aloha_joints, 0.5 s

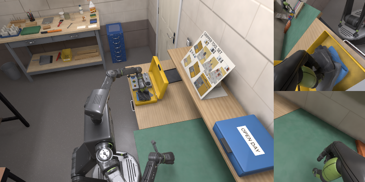R joints 82 70 -88 129 55 -60 71, 440 -212 130, 0 21 -98, 100 1 0, 11, tips 15 28 124, 15 65 125, 6 43 74, -10 40 66, -21 39 60. L joints 83 75 -102 57 135 -80 -122, 417 539 56, 18 5 -98, 2 100 5, 0, tips 15 -41 123, 16 -56 124, 7 -45 63, -10 -43 56, -22 -42 51. Torso joints 395. Base. Camera 207 -699 1397, 8 68 -73, 98 -18 -6
[1.452, 1.314, -1.780, 0.997, 2.348, -1.395, -2.138, 0.00, 0.015, -0.041, 0.123, 0.016, -0.056, 0.124, 0.007, -0.045, 0.063, -0.010, -0.043, 0.056, -0.022, -0.042, 0.051, 1.423, 1.216, -1.535, 2.247, 0.953, -1.054, 1.238, 0.11, 0.015, 0.028, 0.124, 0.015, 0.065, 0.125, 0.006, 0.043, 0.074, -0.010, 0.040, 0.066, -0.021, 0.039, 0.060, 0.395, 0.000, 0.000, 0.000]

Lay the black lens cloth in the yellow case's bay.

[1.443, 1.305, -1.777, 0.965, 2.353, -1.407, -2.157, 0.00, 0.016, -0.040, 0.123, 0.017, -0.055, 0.124, 0.007, -0.044, 0.067, -0.010, -0.042, 0.058, -0.021, -0.041, 0.053, 1.423, 1.216, -1.535, 2.246, 0.953, -1.054, 1.238, 0.11, 0.015, 0.028, 0.124, 0.015, 0.065, 0.125, 0.006, 0.043, 0.074, -0.010, 0.040, 0.066, -0.021, 0.039, 0.060, 0.395, 0.000, 0.000, 0.000]
